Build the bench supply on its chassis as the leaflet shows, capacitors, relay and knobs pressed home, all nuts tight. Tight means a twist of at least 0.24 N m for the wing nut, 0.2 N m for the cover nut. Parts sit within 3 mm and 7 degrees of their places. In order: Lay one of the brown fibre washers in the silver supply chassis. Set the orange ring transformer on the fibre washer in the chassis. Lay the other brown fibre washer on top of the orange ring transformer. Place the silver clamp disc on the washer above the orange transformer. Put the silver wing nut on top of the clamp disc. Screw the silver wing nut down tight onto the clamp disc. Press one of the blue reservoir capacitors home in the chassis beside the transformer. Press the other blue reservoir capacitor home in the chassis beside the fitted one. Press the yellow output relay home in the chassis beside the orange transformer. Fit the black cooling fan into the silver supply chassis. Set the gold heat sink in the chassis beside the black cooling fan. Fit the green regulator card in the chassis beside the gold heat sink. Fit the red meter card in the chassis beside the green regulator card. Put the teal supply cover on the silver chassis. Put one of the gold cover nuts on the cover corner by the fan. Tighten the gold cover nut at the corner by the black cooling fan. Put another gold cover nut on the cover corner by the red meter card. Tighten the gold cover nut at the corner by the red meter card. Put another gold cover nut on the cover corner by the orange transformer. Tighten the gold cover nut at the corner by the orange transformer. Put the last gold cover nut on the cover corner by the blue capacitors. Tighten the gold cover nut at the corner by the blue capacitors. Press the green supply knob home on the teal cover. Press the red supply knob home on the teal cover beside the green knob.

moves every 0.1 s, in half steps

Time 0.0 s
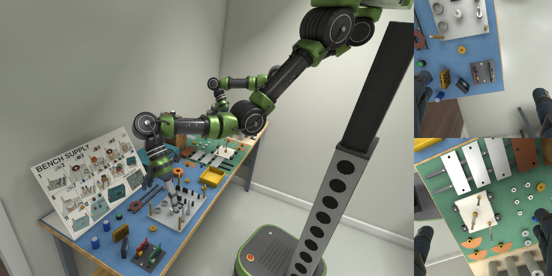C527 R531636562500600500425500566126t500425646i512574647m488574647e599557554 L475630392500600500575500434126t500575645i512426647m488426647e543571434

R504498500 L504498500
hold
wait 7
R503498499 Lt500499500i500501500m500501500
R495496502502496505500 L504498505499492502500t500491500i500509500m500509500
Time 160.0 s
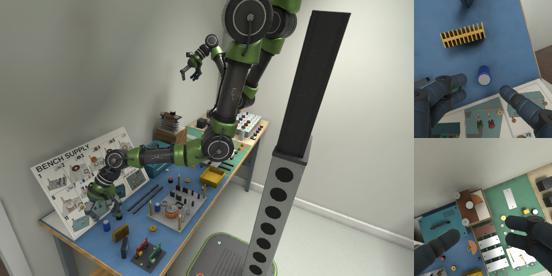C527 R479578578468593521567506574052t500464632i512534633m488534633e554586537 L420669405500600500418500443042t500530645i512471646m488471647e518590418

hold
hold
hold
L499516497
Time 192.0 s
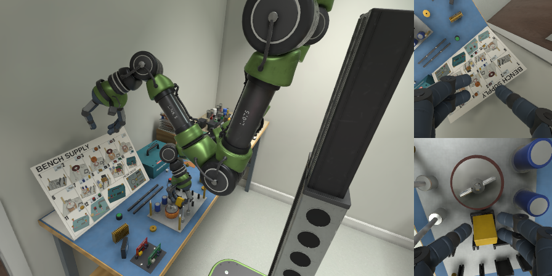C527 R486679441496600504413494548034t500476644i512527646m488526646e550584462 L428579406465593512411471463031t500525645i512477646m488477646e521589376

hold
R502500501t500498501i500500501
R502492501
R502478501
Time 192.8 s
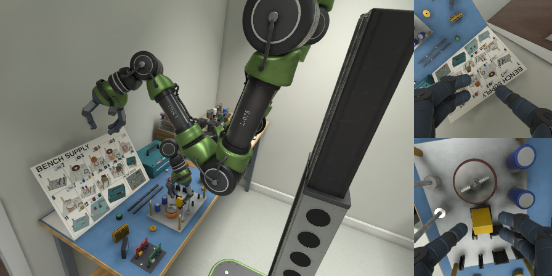C527 R485673441495600504414494550040t500471646i512528647m488528646e552585462 L428579406465593512411471463031t500525645i512477646m488477646e521589376

R473490524499526502500
R470502524499526502500
R479508520499520502500
hold
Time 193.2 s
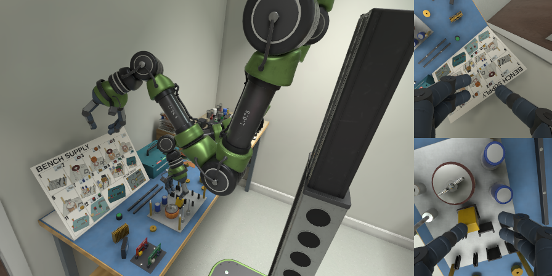C527 R481672445495600504421494561040t500471646i512528647m488528646e550584464 L428579407465593512411471463031t500525645i512477646m488477646e521589376

R497502505
R502502501502502501500
hold
hold
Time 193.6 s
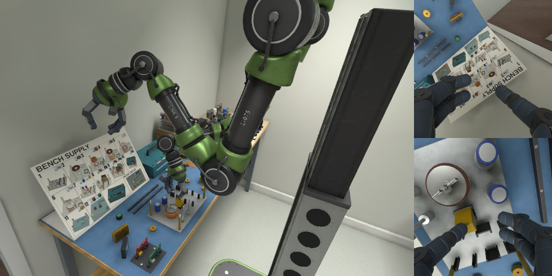C527 R480672446495600504423494563040t500471646i512528647m488528646e549584464 L429579406465593512411471463031t500525645i512477646m488477646e521589376

R500506500
R500510500
R500514500
R502520501
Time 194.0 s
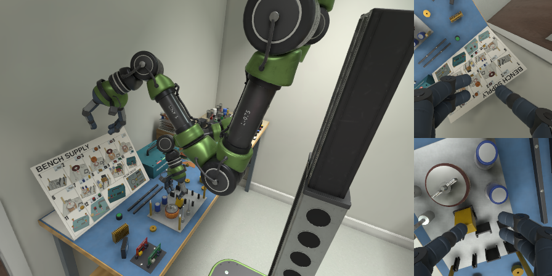C527 R480672446496600504423494563040t500471645i512528647m488528646e549584464 L429579407465593512411471463031t500525645i512477646m488477646e521589376

R502524501
R500528500t500499501
R499532502502500504500
R499534502
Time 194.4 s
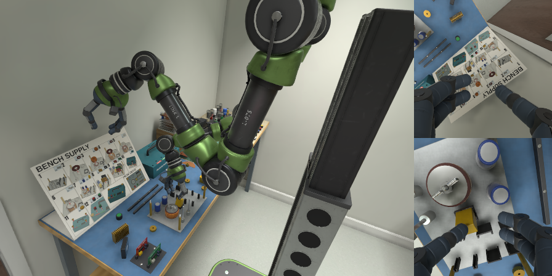C527 R480673445497600503422496563039t500472644i512528647m488528646e547583464 L429578406465593512412471463031t500525645i512477646m488477646e521589376

R499538502503500506500
R499542502t500498503
hold
Rt500497504
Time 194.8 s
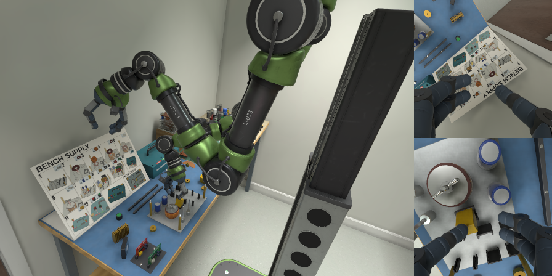C527 R480673445498600502422497562038t500472643i512528647m488528646e546582464 L430578406464593512412471463031t500525645i512477646m488477646e521589376

Rt500497505
Rt500496505
Rt500496506
Rt500495505
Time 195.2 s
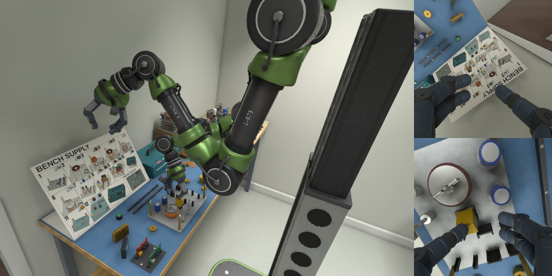C527 R480673445498600501422498562038t500473644i512528647m488528646e545582464 L430578406464593512412471463031t500525645i512477646m488477646e521589376

R499536502t500495505
R499524502
R502510501t500495505
R504498498507498508500t500495504
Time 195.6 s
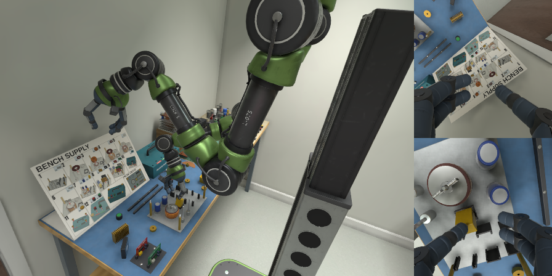C527 R480672446498600502422497562040t500471647i512528647m488528646e546583464 L429578407465593512412471463031t500525645i512477646m488477646e521589376

R515494490507490508500
R527496481506480506500
R535502474504476505500t500496500
R538512473503474502500t500496499
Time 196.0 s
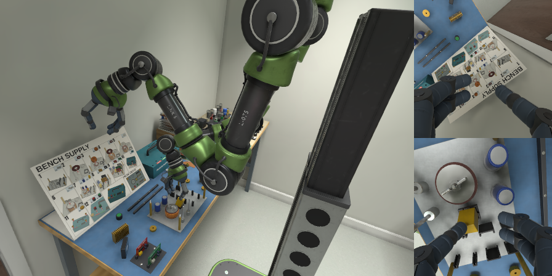C527 R481671444496600504418494557041t500470649i512528647m488528646e551585463 L428579407465593512411471463031t500525645i512477646m488477646e521589376

R530522480502480501500
R518534489t500502498
R507536495t500504498
R503534499
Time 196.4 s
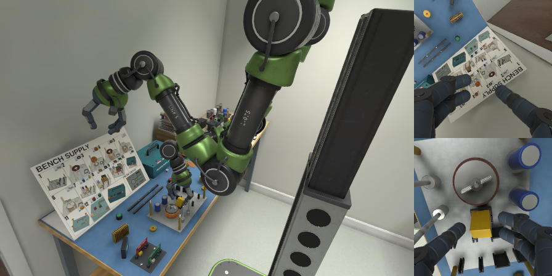C527 R486676441495600504413494549042t500469647i512528647m488528646e551585462 L429578406465593512411471463031t500525645i512477646m488477646e521589376

R503524499t500502499
hold
hold
hold
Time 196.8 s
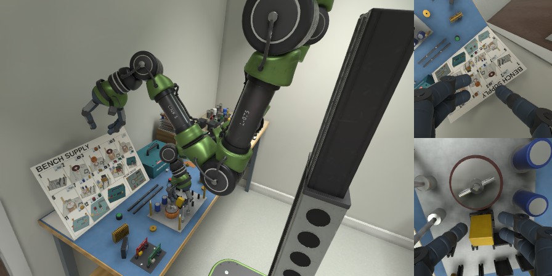C527 R486679441495600504413494548040t500471646i512528647m488528646e550584462 L428579406465593512411471463031t500525645i512477646m488477646e521589376

hold
hold
Rt500505500i500495500m500496501
Rt500506500i500494500
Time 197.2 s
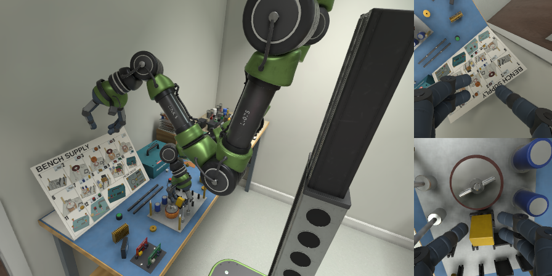C527 R486679441495600504413494548036t500473646i512526647m488527647e550584462 L428579407465593512411471463031t500525645i512477646m488477646e521589376

R502500501t500506500m500495500
Rt500506500i500494500m500494500
Rt500506500i500494500m500494500
Rt500506500i500494500m500494500
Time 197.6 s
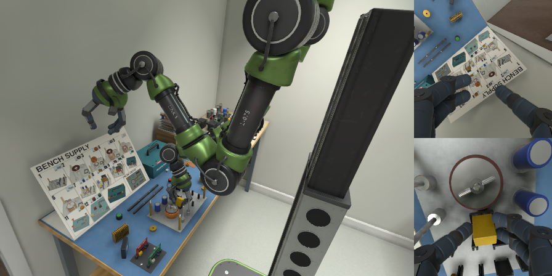C527 R486679441495600504413494548024t500479646i512519647m488522647e550584462 L428579406465593512411471463031t500525645i512477646m488477646e521589376

Rt500501499i500494499m500499499
Rt500509497i500494498m500493498
Rt500524489i500484493m500481493
Rt500536480i500475488m500471487
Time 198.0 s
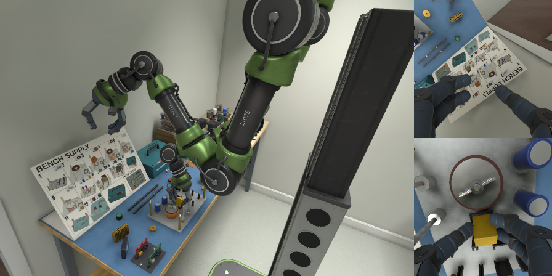C527 R486679441495600504413494548020t500481645i512516646m488521647e550584462 L428579406465593512411471463031t500525645i512477646m488477646e521589376

Rt500537476i500473486m500467484
Rt500536478i500472486
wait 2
R502496501
R502494504
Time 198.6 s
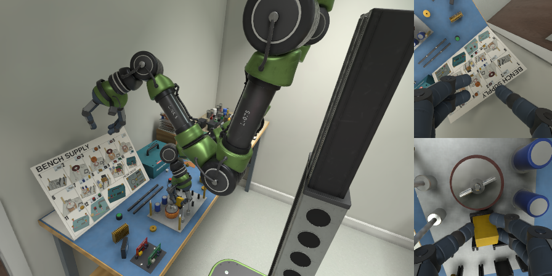C527 R486679441495600504413493548019t500483644i512516646m488521647e550584462 L428579406465593512411471463031t500525645i512477646m488477646e521589376

hold
hold
hold
hold
Rt500519492i500485494m500482494
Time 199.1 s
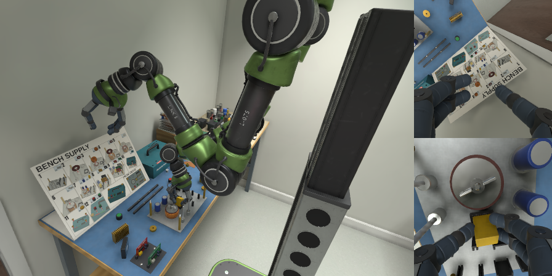C527 R486679441495600504412493548019t500483644i512516646m488521647e550584462 L428579406465593513411471463031t500525645i512477646m488477646e521589376

Rt500499500i500499500m500499500
Rt500498500i500502500m500501500
R502496501t500498500i500503500m500502500
Rt500498500i500505500m500503500
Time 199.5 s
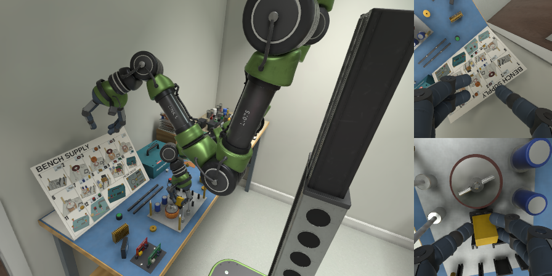C527 R486679441495600504413493548023t500480645i512517646m488524648e550584462 L428579406465593512411471463031t500525645i512477646m488477646e521589376

Rt500493500i500510500m500506499
Rt500492500i500511500m500505499
Ri500506500m500502499
Rm500499500
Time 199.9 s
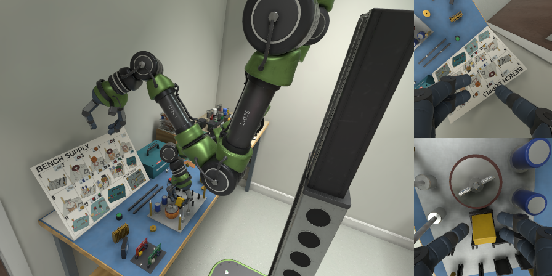C527 R486679441495600504413494548038t500473645i512527646m488528647e550584462 L428579407465593512411471463031t500525645i512477646m488477646e521589376

Rt500499501
R502494501m500499500
R502486501
R502474501
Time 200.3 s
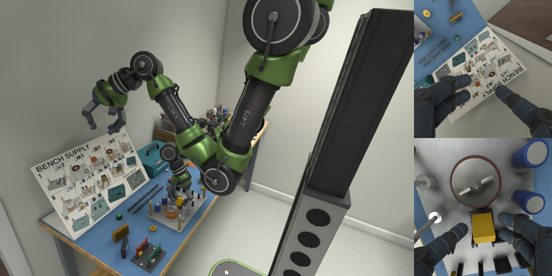C527 R486678441495600504413494548039t500472646i512527646m488527647e550584462 L428579407465593512411471463031t500525645i512477646m488477646e521589376

R503462499
R503456499
R504458500
R503468502
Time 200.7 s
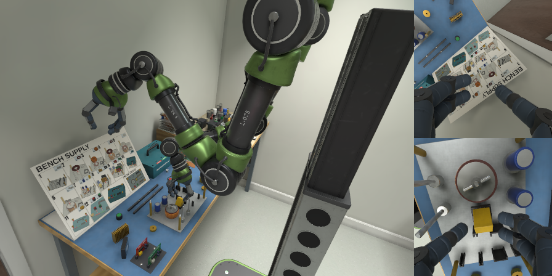C527 R486671441495600504413493548038t500472646i512527646m488527647e553586462 L428579406465593512411471463031t500525645i512477646m488477646e521589376

R502480501
hold
hold
hold
R503506502496498500500t500501500
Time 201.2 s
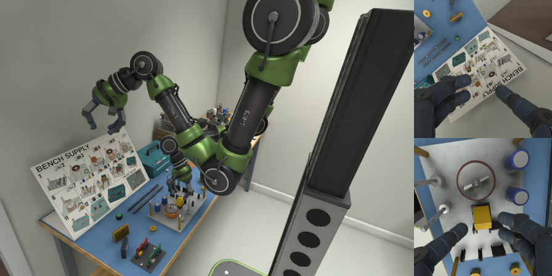C527 R486669441495600504413494548038t500472646i512527646m488527647e554586462 L428579407465593512411471463031t500525645i512477646m488477646e521589376

R502514504490498501500t500506498i500497499m500496499
R503524506481496501500t500502500i500498500m500498500
R503530506476496502500t500506498i500496499m500495499
R505532507477496503500t500498501i500500501m500500501
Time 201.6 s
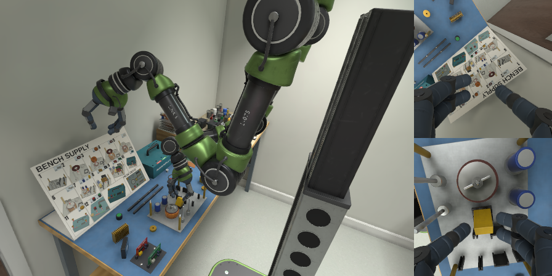C527 R486673442495600494412498547031t500476645i512525646m488524646e554586464 L428579406465593512411471463031t500525645i512477646m488477646e521589376

R503528506482498504500m500501500
R504524505t500497501
R504520505495498502500
R503518502
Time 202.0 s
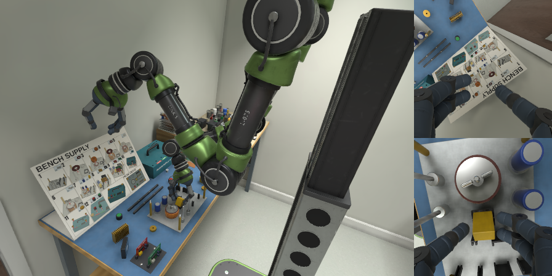C527 R486678442493599488411500546035t500474646i512526647m488525646e553585465 L428579407465593512411471463031t500525645i512477646m488477646e521589376

R503516502
hold
hold
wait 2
Rt500504500i500495500m500496500
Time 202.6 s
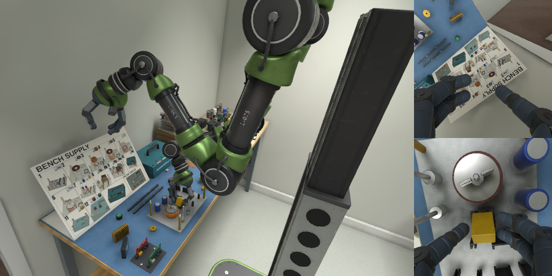C527 R486679442493599488411500546035t500474646i512526647m488525646e552585465 L428579407465593512411471463031t500525645i512477646m488477646e521589376

Rt500505500i500494500
Rt500505500i500494500m500496500
Rt500505500i500494500m500496500
Rt500505500i500499499m500496500
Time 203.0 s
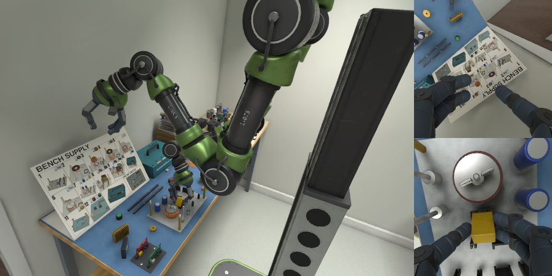C527 R486679442493599488411500546026t500478646i512521647m488522646e552585465 L428579407465593512411471463031t500525645i512477646m488477646e521589376

Rt500502499i500497499m500499500
Rt500506498i500494498m500496499
Rt500509496i500490497m500493498
Rt500511496i500489497m500492497
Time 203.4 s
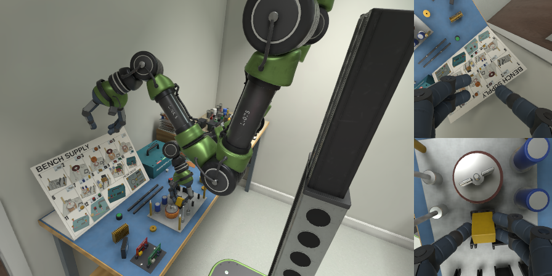C527 R486679442493599488411500546024t500480645i512520647m488521647e552585465 L428579407465593512411471463031t500525645i512477646m488477646e521589376

Rm500491497
hold
hold
R502498501504498498500
R502496501506498497500
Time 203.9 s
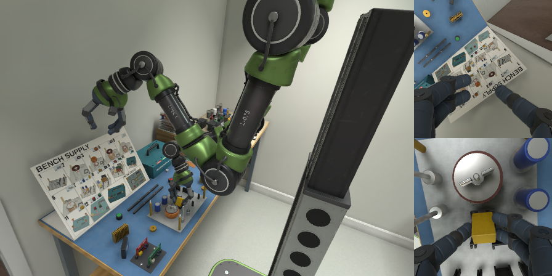C527 R486679442493599488411500546023t500480645i512520647m488521646e551585465 L428579407465593512411471463031t500525645i512477646m488477646e521589376

R501494498512498495500
R501494498516498493500
R500494496521500491500
R500496496522500489500
